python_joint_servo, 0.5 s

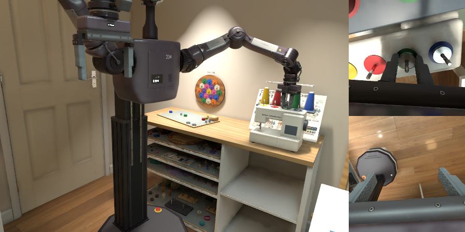R joints -2 143 5 96 -84 53 103, 399 -433 1201, 0 0 -100, 0 -100 0, 110. L joints -44 131 2 62 -56 47 -5, 476 620 989, 0 1 -100, 98 -17 0, 29. Torso joints 716. Base. Camera 905 -739 1251, -66 71 -25, 73 69 3
right.servo_j([-0.029, 2.501, 0.090, 1.681, -1.462, 0.927, 1.795])
right.gripper.move(0.110)
left.servo_j([-0.774, 2.282, 0.030, 1.073, -0.977, 0.820, -0.093])
left.gripper.move(0.029)
torso.move(0.716)
base.move(0.000, 0.000, 0.000)

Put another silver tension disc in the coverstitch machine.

left.servo_j([-0.780, 2.285, 0.031, 1.068, -0.975, 0.825, -0.093])
left.gripper.move(0.041)
